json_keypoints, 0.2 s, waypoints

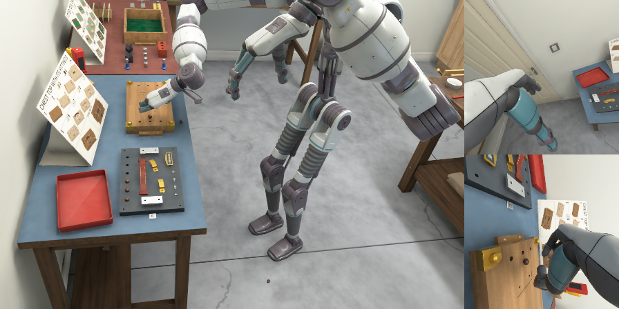R 643 -294 895, 16 -66 -73, 97 23 1, 13, tips 24 35 134, 26 82 136, 9 54 93. L 646 428 1415, 0 0 -100, -100 0 0, 119, tips 21 14 152, 30 -130 154, 6 -130 154. Base. Camera 1181 1109 1906, -45 -63 -64, -86 51 10
{"right": {"points": [623.5, -214.6, 983.1, 627.2, -297.6, 895.0, 659.0, -289.9, 895.2], "thumb": [23.9, 34.9, 133.7], "index": [26.0, 81.6, 135.6], "middle": [8.7, 54.4, 92.8]}, "left": {"points": [646.5, 427.9, 1534.8, 576.6, 427.9, 1415.0, 715.6, 427.7, 1414.5], "thumb": [21.4, 13.5, 151.9], "index": [29.9, -129.6, 153.6], "middle": [5.8, -130.1, 154.5]}, "base": [0.0, 0.0, 0.000]}

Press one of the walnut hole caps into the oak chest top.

{"right": {"points": [622.9, -211.6, 962.7, 626.5, -298.3, 878.2, 658.4, -290.7, 878.1], "index": [26.0, 81.8, 135.6], "middle": [8.7, 54.2, 92.2]}, "left": {"points": [646.1, 427.7, 1535.3, 576.2, 427.6, 1415.5, 715.2, 427.5, 1415.1]}, "base": [0.1, 0.1, 0.000]}
